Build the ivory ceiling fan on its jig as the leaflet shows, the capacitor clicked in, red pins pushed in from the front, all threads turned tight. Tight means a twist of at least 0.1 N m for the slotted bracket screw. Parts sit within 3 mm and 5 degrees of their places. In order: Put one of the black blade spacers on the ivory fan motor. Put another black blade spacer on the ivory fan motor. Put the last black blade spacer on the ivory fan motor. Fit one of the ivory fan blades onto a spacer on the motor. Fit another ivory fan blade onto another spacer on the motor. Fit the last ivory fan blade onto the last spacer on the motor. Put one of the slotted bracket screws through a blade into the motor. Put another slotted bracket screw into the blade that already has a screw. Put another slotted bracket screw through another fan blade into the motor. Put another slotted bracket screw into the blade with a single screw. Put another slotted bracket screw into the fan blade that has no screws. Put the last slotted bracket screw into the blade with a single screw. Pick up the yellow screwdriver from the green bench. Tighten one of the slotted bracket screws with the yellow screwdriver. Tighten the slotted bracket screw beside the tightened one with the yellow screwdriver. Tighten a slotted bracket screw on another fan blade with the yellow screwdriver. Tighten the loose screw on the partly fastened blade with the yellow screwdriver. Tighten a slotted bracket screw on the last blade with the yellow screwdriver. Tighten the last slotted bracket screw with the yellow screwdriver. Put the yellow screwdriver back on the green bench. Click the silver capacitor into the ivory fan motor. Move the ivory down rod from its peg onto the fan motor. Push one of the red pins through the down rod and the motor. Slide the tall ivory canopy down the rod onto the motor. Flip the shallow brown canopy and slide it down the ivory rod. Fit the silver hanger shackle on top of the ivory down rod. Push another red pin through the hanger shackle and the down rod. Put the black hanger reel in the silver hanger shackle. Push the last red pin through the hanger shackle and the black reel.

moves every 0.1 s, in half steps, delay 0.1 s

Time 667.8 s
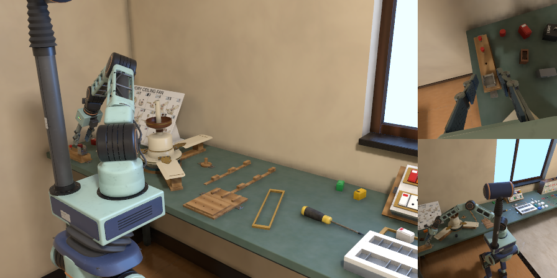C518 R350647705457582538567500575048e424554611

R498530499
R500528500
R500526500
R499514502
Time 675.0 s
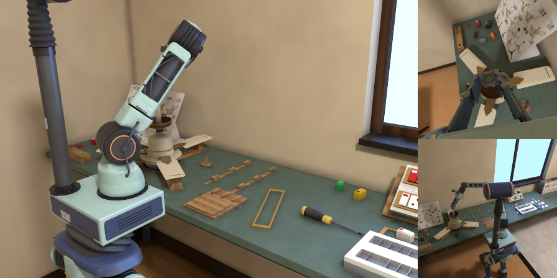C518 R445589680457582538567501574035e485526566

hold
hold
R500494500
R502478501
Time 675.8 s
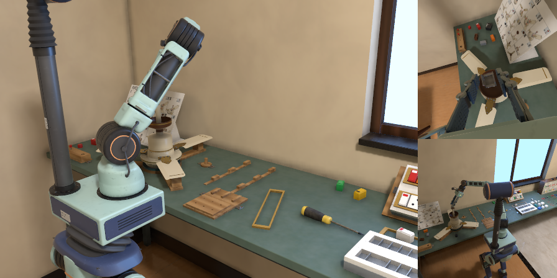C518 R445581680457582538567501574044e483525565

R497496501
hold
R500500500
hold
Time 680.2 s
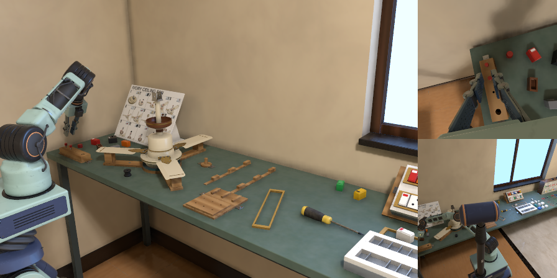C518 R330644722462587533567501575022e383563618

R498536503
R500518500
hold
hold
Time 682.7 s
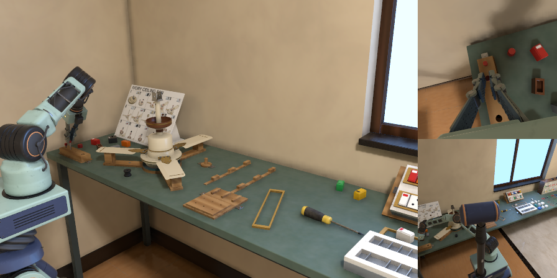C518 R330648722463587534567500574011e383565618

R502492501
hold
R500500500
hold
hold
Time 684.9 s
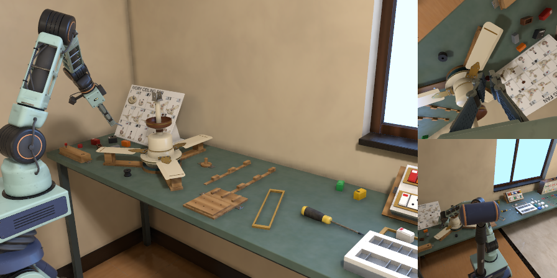C518 R398615676535581546443479580011e384511567

R601450444496476440500
R598450449497480438500
R588456464498486441500
R570466484498492448500
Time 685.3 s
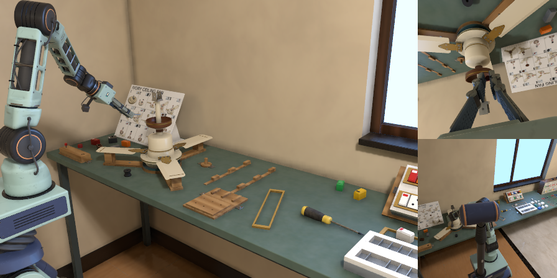C518 R417605665557564552428507569011e378507558

R549480506499496466500
R530492520501498484500e526510522
R516498515
hold
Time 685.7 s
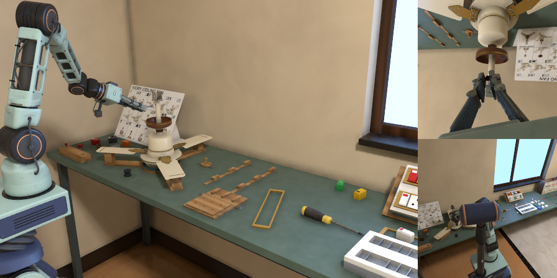C518 R429600665569547554430527566011e381508561

hold
R497500501
hold
hold
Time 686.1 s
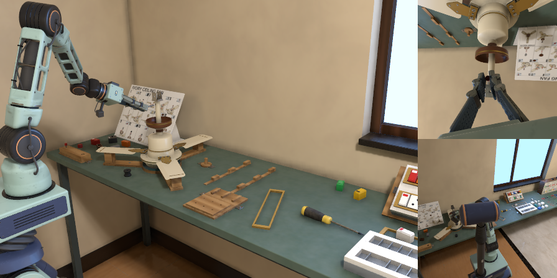C518 R430600665569547555430527566011e381508561

hold
R497500501
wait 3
R503500502498500499500
R506500506
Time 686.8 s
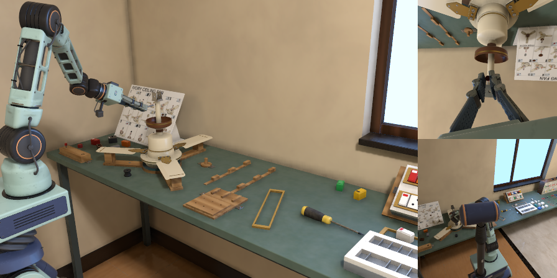C518 R429600665569547555430527566011e381509562

R507500507499498502500
R507500507499498502500
R509498508
R509500508
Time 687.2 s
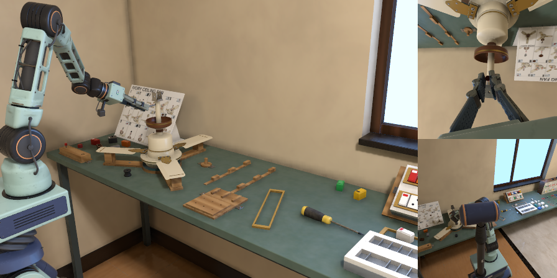C518 R431600667569548555429527565011e382509562

R507500507
R507500507
R506500509
R506500509499500502500
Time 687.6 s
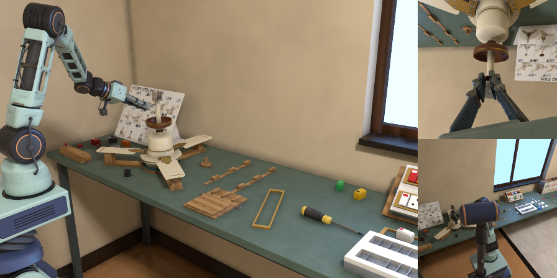C518 R432600668569548555429528565011e383509563

R507498507
R507500507
R507500507
R509500508
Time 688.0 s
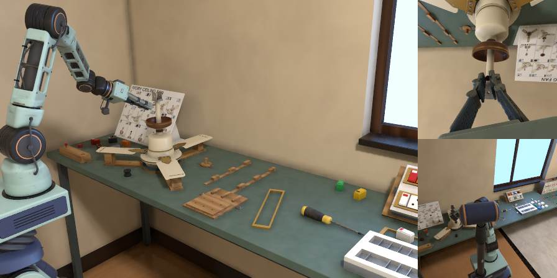C518 R434600670568549554429527565011e384510564

R509500508
R507500507
R506498506
R506498506
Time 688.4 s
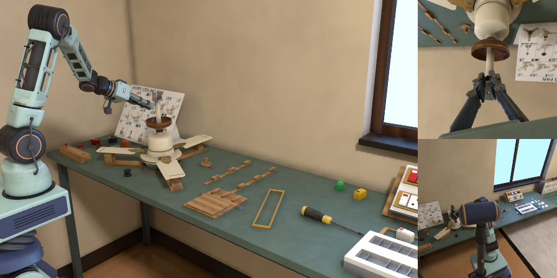C518 R436600672568549554429527565011e385511565

R507500507
R506500509
R505500508
R506500506
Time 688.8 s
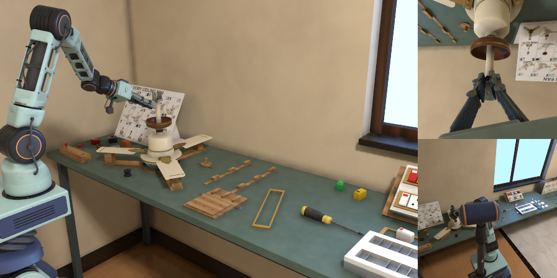C518 R437600674568549554429527565011e386512566

R506500506
R506500506
R506500506
R506500506
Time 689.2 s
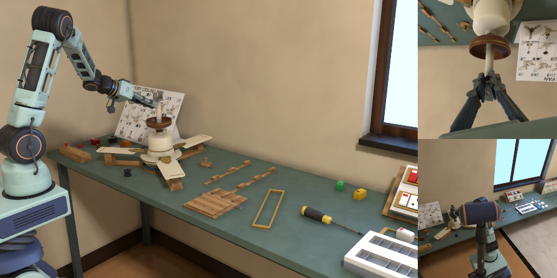C518 R438600675568549554429527565011e387512567

R506500506
R500500500
hold
hold
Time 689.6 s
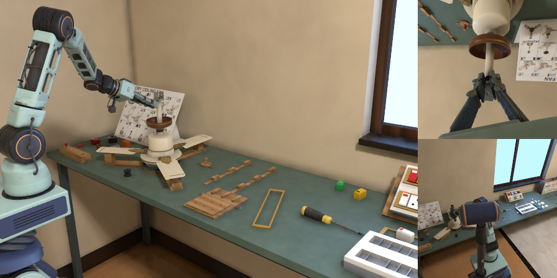C518 R439600675568549554429527565011e387512567

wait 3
R498502499
R495502497
R493502496501500498500
R494502494501500498510
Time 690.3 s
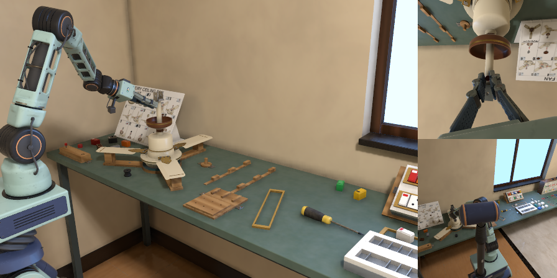C518 R438600675568549555429527565011e387512567

R498502496500500500508
hold
R500500500
R498498499
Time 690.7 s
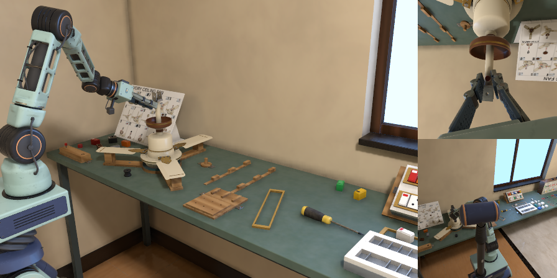C518 R438600674569548555429527565020e387512567

R489496488
R478496476499500502528
R468506472499504509500
R463522473500512519500
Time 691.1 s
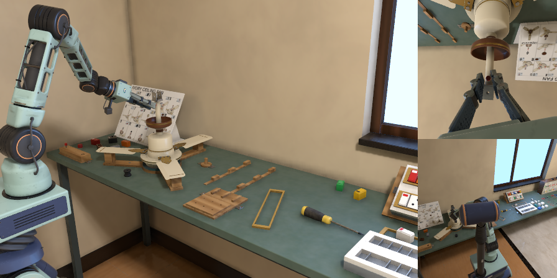C518 R434599671568549554429527565024e383510564

R457556479497522534500
R454584482494528546500
R456600483489530553500
R457602482487530556500
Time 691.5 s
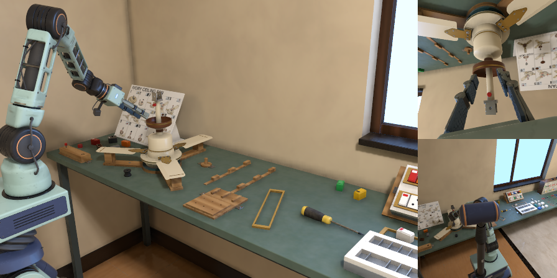C518 R426611666562565544434512575048e384511566

R459600478484530557500e565536533
R462598478482528557500
R469594475478528555500
R472590477475526553500
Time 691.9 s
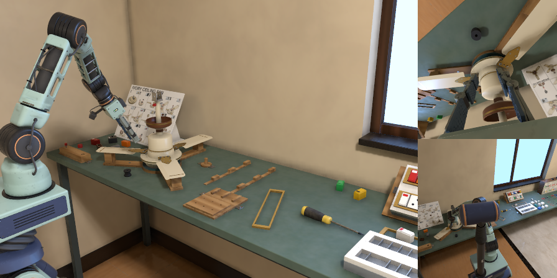C518 R416636661532592520454497589048e402522576

R477582480476522549500
R485576483478518541500
R493560488486510525500
R498540496
